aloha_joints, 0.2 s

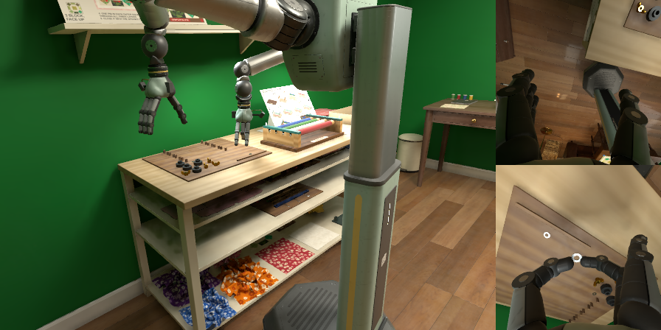R joints 80 29 -101 90 -72 -9 32, 526 -136 108, 1 3 -100, -48 88 2, 9, tips 0 -16 129, 23 86 142, 0 10 131, -23 87 141. L joints 131 66 -133 122 -79 11 -129, 427 369 293, 0 0 -100, 0 -100 0, 126, tips 0 76 145, 23 -74 147, 0 -74 147, -23 -74 147. Torso joints 848. Base. Camera -413 975 503, 60 -72 -34, -78 -63 -5
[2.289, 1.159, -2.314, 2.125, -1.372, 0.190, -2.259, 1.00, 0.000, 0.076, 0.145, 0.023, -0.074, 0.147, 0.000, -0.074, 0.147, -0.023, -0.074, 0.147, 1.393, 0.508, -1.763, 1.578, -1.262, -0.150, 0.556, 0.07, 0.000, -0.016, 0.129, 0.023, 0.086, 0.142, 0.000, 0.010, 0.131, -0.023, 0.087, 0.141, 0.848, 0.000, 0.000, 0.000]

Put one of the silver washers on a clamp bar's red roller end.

[2.287, 1.159, -2.315, 2.125, -1.369, 0.187, -2.260, 1.00, 0.000, 0.076, 0.145, 0.023, -0.074, 0.147, 0.000, -0.074, 0.147, -0.023, -0.074, 0.147, 1.455, 0.669, -1.800, 1.756, -1.268, -0.141, 0.789, 0.00, 0.000, -0.012, 0.128, 0.023, 0.091, 0.138, 0.000, 0.004, 0.128, -0.023, 0.087, 0.141, 0.849, 0.000, 0.000, 0.000]
